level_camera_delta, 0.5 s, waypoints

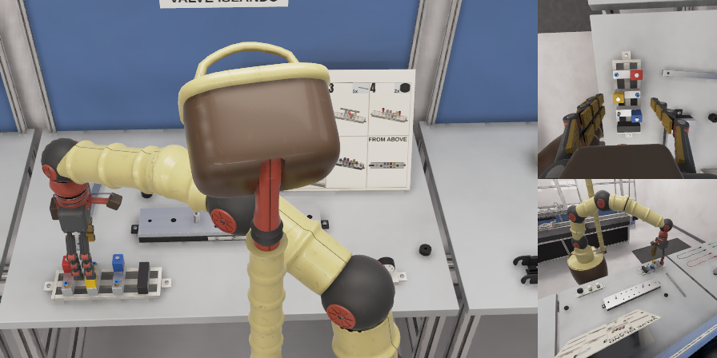R -371 1275 1019, 0 100 -1, -5 1 100, 92. Base. Camera 1386, 1 72 70, 100 -1 0

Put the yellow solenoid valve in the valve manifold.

R503558500501501499500 B500500500
